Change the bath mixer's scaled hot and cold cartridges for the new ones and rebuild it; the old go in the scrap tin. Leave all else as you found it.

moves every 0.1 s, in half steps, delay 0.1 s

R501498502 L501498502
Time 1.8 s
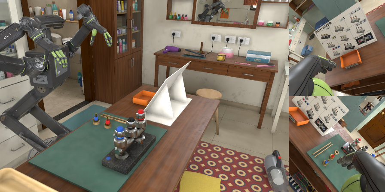C523 R389583540499600501598501482096t515488623i521606624m504606625r487607622l472604602e303575531 L436570618500600499402501518096t515512623i521394624m504394625r487393622l472396602e407547696

B501498499
B504493497
L500500500 B508485494
B511477490
B515470487
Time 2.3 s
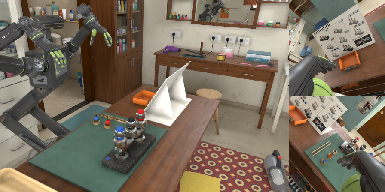C523 R389583535500600500598500481096t515488623i521606624m504606625r487607622l472604602e303576528 L436570613501600499402501519096t515512623i521394624m504394625r487393622l472396602e408547692

B518464484
B521458482
B523453480
B525449477
B526445476
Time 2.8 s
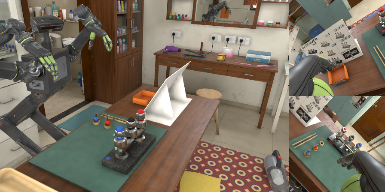C523 R387583507500600501597501474096t515488623i521606624m504606625r487607622l472604602e302576508 L440570581500600499403501526096t515512623i521394624m504394625r487393622l472396602e416547665

B527443475
B529440474
B529441474
B529440474
B528442475
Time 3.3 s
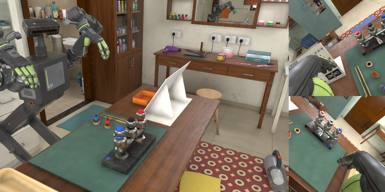C523 R382583468500600501594501465096t515488623i521606624m504606625r487607622l472604602e296576478 L441571536500600499406500535096t515512623i521394624m504394625r487393622l472396602e426547623

B527444476
B526447477
B524452479
B522457481
B519462483
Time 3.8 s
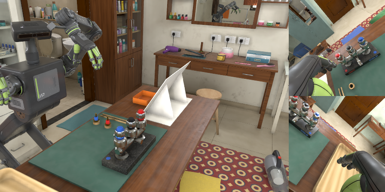C523 R373584433500600501590501457096t515488623i521606624m504606625r487607622l472604602e289575450 L439571496500600499410500543096t515512623i521394624m504394625r487393622l472396602e431547583

B516467486
B512474489
B509482492
B505490495
hold
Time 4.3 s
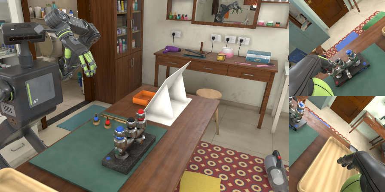C523 R368584416500600501588501453096t515488623i521606624m504606625r487607622l472604602e284575435 L436571476500600500412500547096t515512623i521394624m504394625r487393622l472396602e432547561

hold
hold
hold
hold
hold
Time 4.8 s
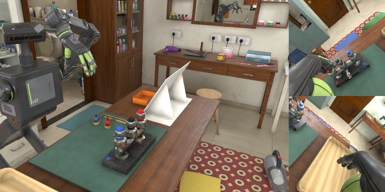C523 R367583416500600501588501453096t515488623i521606624m504606625r487607622l472604602e283576434 L436570476500600499412501547096t515512623i521394624m504394625r487393622l472396602e432547559

hold
hold
R501496504 L501498504
R501490502e499494498 L501490502e499492496
R500478500e499482498 L500478500e499480496
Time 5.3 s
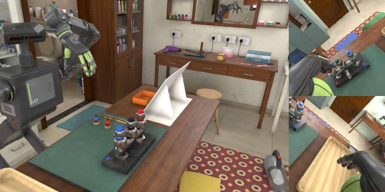C523 R367583416500600501588501453096t515488623i521606624m504606625r487607622l472604602e283575434 L436570476500600499412501547096t515512623i521394624m504394625r487393622l472396602e432547559

R503466501e499470498 L501468502e499466496
R503456501e500460500 L501458502e497460497
R501446504e501452502 L501446504e494456496
R501448504e501456502 L501448504e494456496
R501456502e500462500 L501456502e497458497
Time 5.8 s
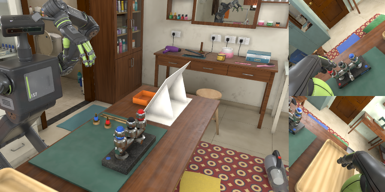C523 R367572416500600501588501453096t515488623i521606624m504606625r487607622l472604602e283566435 L435559476500600499412501547096t515512623i521394624m504394625r487393622l472396602e432538559

R500458500e499462498 L501460502e499460496
R501458502e499462498 L501458502e499460496
R501456502e499462498 L501456504e499458498
R501456504e499462498 L501458504e499458498
R501456504e499462498 L501458504e499458498
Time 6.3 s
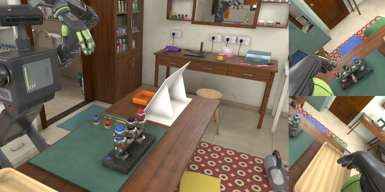C523 R367560416500600501588501453096t515488623i521606624m504606625r487607622l472604602e283554435 L435547476500600499412500547096t515512623i521394624m504394625r487393622l472396602e431527559

R501460502e499462498 L501460502e499458496
R501458502e499462498 L501460502e499458496
R501454502e500460500 L501456502e499458496
R501456502e499460498 L499456503e499458496
R501460504e499462498 L499460504e499458498
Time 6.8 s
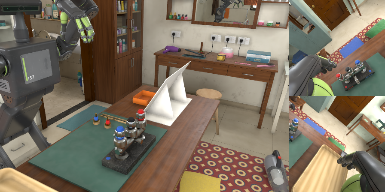C523 R367549416500600501588501453096t515488623i521606624m504606625r487607622l472604602e283543435 L436536476500600499412500547096t515512623i521394624m504394625r487393622l472396602e431515559

R501466504e499468496 L499466504e502460499
R499476503e498478494 L501476504e502468499
R499488503 L501488502
hold
hold
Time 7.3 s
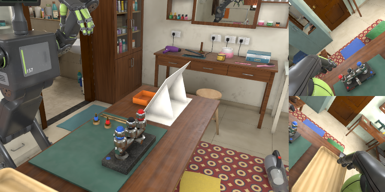C523 R368543416500600501588501453096t515488623i521606624m504606625r487607622l472604602e283535434 L436530476500600499412500547096t515512623i521394624m504394625r487393622l472396602e432506559

hold
hold
hold
R501498502
R503502497501500497500
R504508488505500496500
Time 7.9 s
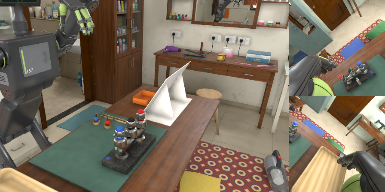C523 R368543416500600501588501453096t515488623i521606624m504606625r487607622l472604602e283535434 L436530476500600499412500547096t515512623i521394624m504394625r487393622l472396602e432506559

R508516480508500493500
R514524474510500492500e513542470
R521530469509498490500e519552463
R530538466511498490500e524558461
R541546466514496491500e536564457
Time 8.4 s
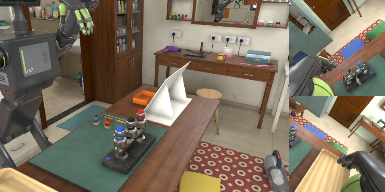C523 R371549409506599508588499453096t515488623i521606624m504606625r487607622l472604602e286545428 L436530476500600499412501547096t515512623i521394624m504394625r487393622l472396602e432506559

R554552472514494491500e546566456
R567556478512492493500e557568456 L499498504
R581558488511490494500e570564458
R593558498509488497500e580558463 Le497498497
R605554513506484498500e592552467
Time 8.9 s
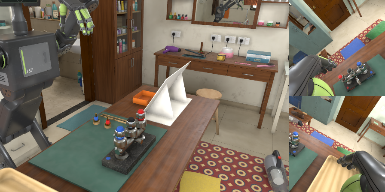C523 R387565402512597522591498459096t515488623i521606624m504606625r487607622l472604602e300563416 L436530476500600499412500547096t515512623i521394624m504394625r487393622l472396602e432506559

R613548530501482497500e601540472
R617546543498480501500e601532481
R615534554494480502500e604522488
R614528563492478501500e609510495
R609522571487478500500e601504502
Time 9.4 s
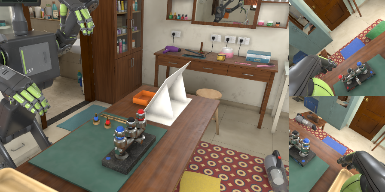C523 R418579410507596525597499475096t515488623i521606624m504606625r487607622l472604602e328573409 L436530476500600499412500547096t515512623i521394624m504394625r487393622l472396602e432506560

R597516574484480502500e599498509
R587508577484482502500e592490514
R576504575483482500500e583484517
R565502568483484500500e568484518
R551500558483486500500e562486520
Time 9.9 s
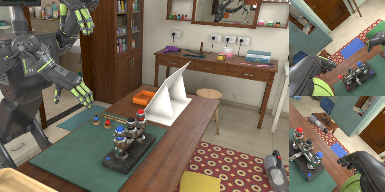C523 R445583429501599512600500495096t515488623i521606624m504606625r487607622l472604602e355572412 L436530476500600499412500547096t515512623i521394624m504394625r487393622l472396602e432506560

R539498550485488499500e547488517
R528498537489492500500e533492514
R518498526493496498500e522490509
R507498514e510498505
Re505504502
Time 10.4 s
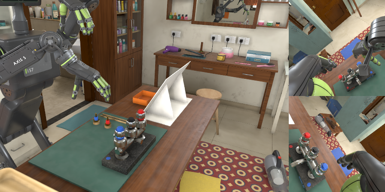C523 R456584440500600500600500505096t515488623i521606624m504606625r487607622l472604602e367568416 L436530476500600499412500547096t515512623i521394624m504394625r487393622l472396602e432506559

hold
hold
hold
hold
hold
R499496504
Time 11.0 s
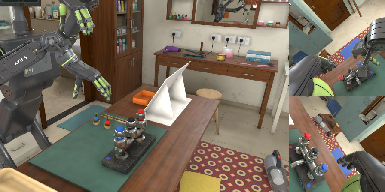C523 R456584440500600500600500505096t515488623i521606624m504606625r487607622l472604602e367568416 L436530476500600499412500547096t515512623i521394624m504394625r487393622l472396602e432506559

R498496507
hold
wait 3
Li501500500r500505501
Lm501500500r500528499l501515506
Li502500500m502500500r501560478l505546502
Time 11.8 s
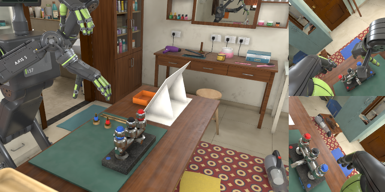C523 R456584441500600500600500505096t515488623i521606624m504606625r487607622l472604602e367568416 L436530476500600499412500547096t515512623i522394624m504394625r488396622l472396602e432506559

Lr502560452l507564478
Lr504536447l506549454
Ll503521458
Ll500500478
Ll500499493
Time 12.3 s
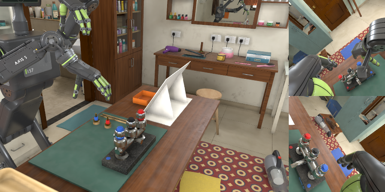C523 R456584441500600500600500505096t515488623i521606624m504606625r487607622l472604602e367568416 L436530476500600499412500547096t515512623i523394624m506394625r490460568l478462565e432506559

Lr500500499l500499497
Ri501500500r500495501 Ll501500497
Rm501500500r500472499l501485506
Ri502500500m502500500r501440477l505454502
Rr502440452l507436478
Rr504464447l506451454
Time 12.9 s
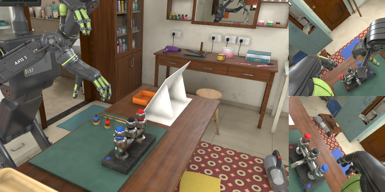C523 R456584441500600500600500505096t515488623i522605624m505606625r486576620l473587609e367568416 L436530476500600499412500547096t515512623i523394624m506394625r490460566l479461559e432506559

Rl504479458
Rl501498479
Rl500501493
R506504504t500505501i501492501m500495500r500500499l501501496 L506508504500502500500t500495501i501508501m500505500
R522518509 L526530508500506500500
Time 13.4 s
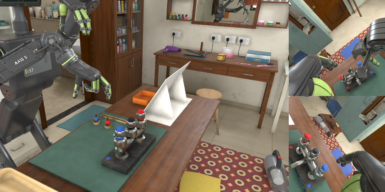C523 R456584441500600500600500505096t515488623i523606624m506606625r490540567l478538563e367568416 L436530476500600499412500547096t515512623i523394624m506394625r490460566l479461559e432506559

R541534515t500505501i500493501m500495500 L546552511500512500500t500495501i500507501m500505500
R557546518t500506500m500495500 L562568512500516500500t500494500m500505500
R564554519i500499500m500495500 L569576514500518500500t500497500m501500500
R564556519500500500500t500507501i500497500m500497500r500500499 L568578512498518501500t500491501i500504500m500503500r500500499
R557550518t500501500i500499500m501498500r500501500 L566578512498516501500t500499500i500501500
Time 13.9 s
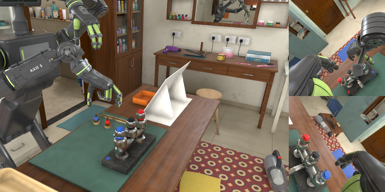C523 R468594444500600500600500505086t515497624i523597626m506598625r490540566l479539560e376572421 L449545478500600500418500557087t515504624i523403626m506401625r490460566l479461559e444515566

R546540515 L562578512500516500500t500492501i500502500m500504500e542552529
R529528511i500501500 L562578512500518500500t500502500i500498500m500502500e537552527
R513510506 L564576511500518500500e535556526
L567578510500516500500r500500501e533560522
L567578510500518500500e529560521
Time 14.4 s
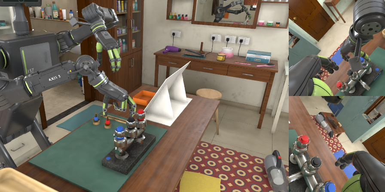C523 R479604447499600500600501505083t515498624i524596626m507597625r490541566l479539560e383576427 L468567480500600500429500570082t515501625i523404626m506404625r490460566l479461559e455530574

L567578510500518500500e524558515
L565578510498516501500e522560513
L565576510498516501500e519560510
L565578510500518500500e514558503
L561574510499516498500e511554500
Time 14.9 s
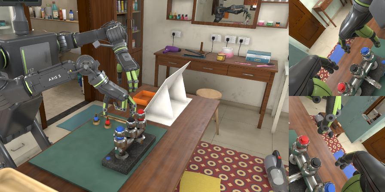C523 R479604447500600500600500505084t515498624i524596626m507597625r490541566l479539560e383576427 L487590483499600500441500581083t515502625i523404626m506404625r490460566l479461559e462546578

L552562509499514498500e508548497
L536540504498510501500e504532492
L516520503e502518493
R496498501
L496496501499500498500
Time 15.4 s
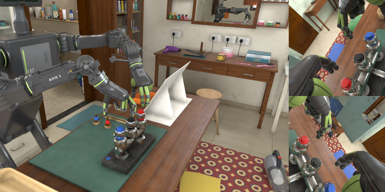C523 R479604447500600500600500505084t515498624i524596626m507597625r490541566l479539560e383576427 L499604484499600500450500587083t515502625i523404626m506404625r490460566l479461559e464556578

hold
hold
hold
R497498499 L496496501
R497498499
hold
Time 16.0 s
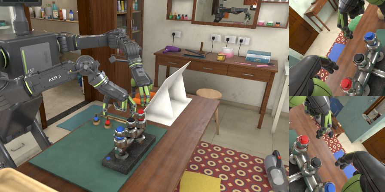C523 R479604447500600500600500505084t515498624i524596626m507597625r490541566l479539560e383576427 L499604484500600500450500587083t515502625i523404626m506404625r490460566l479461559e464556578

hold
L507514489t500492500i500508500m500510500
L515532477t500490500i500511500m500512500
L512548481t500490500i500510500m500512500
L505552492t500491500i500510500m500512500
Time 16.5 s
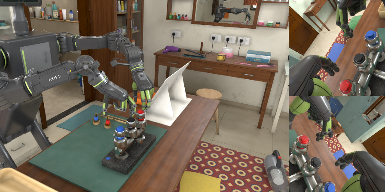C523 R479604447500600500600500505084t515498624i524596626m507597625r490541566l479539560e383576427 L501609481500600500450500587067t515494625i523412626m506413625r490460566l479461559e464558575

L500552500t500491500i500511500m500512500
L498544501t500491500i500511500m500512500
L496524501t500491500i500512500m500510500
Lt500490500i500506500m500505500
Lt500491500m500500499
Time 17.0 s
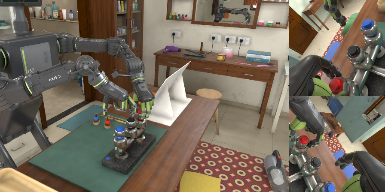C523 R479604447500600500600500505084t515498624i524596626m507597625r490541566l479539560e383576427 L502620480500600500450500587039t515482625i524427626m506428626r490460566l479461559e464565573

Lt500495498i500505498m500504498r500500499
Lt501483495i499511497m500511496r500500497l500500498
Lt503471490i498518495m500518494
R498500501 Lt503470490i498518495r500500497l501500497
R501510491 Lt503467489i498520495m499519494r500500497
R504524482 Lr500500497l501499498
